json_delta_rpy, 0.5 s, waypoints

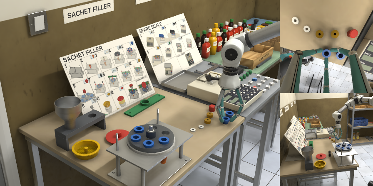R 257 -615 23, 0 0 -100, -64 -76 0, 31, tips 0 -21 200, 19 11 200, -20 11 200. Base. Camera 371 715 776, 16 -88 -44, -98 -18 -1

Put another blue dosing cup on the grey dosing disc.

{"arm": {"position": {"x": -0.1, "y": 0.2, "z": -0.1}, "grip": 0.07, "thumb": {"thumb_x": 0.0, "thumb_y": 16.2, "thumb_z": -5.4}, "index": {"index_x": -20.8, "index_y": -11.5, "index_z": -7.3}, "middle": {"middle_x": 19.8, "middle_y": -12.1, "middle_z": -7.3}}}
